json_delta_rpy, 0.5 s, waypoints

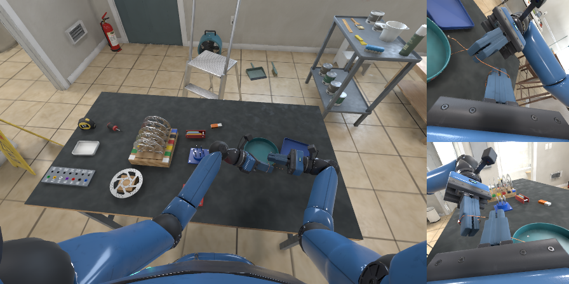R 525 -221 941, 23 97 -3, 97 -23 0, 2. L 476 -208 935, -8 -91 -40, -78 -20 59, 2. Base. Camera 104 2 1611, 59 2 -81, 4 -100 0

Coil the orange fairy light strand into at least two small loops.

{"right": {"position": {"x": 0.5, "y": 0.0, "z": -0.2}, "rotation": {"roll": -0.1, "pitch": 0.0, "yaw": -0.1}, "grip": 0.00}, "left": {"position": {"x": -0.4, "y": 0.0, "z": 0.2}, "rotation": {"roll": 0.0, "pitch": -0.1, "yaw": -0.1}, "grip": 0.00}, "base": {"forward": 0.1, "left": 0.0, "turn_left": 0.0}}
